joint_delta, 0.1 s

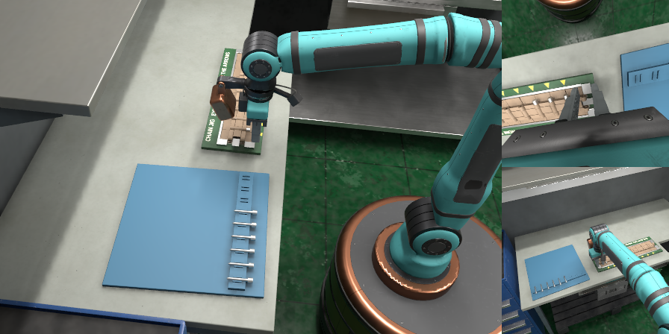R joints 8 -7 108 -1 78 -1, 581 -73 61, 0 -1 -100, 12 99 -1, 23. Camera 684 813 896, -7 -68 -73, -100 6 5

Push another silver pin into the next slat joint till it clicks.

R425499501507503566500
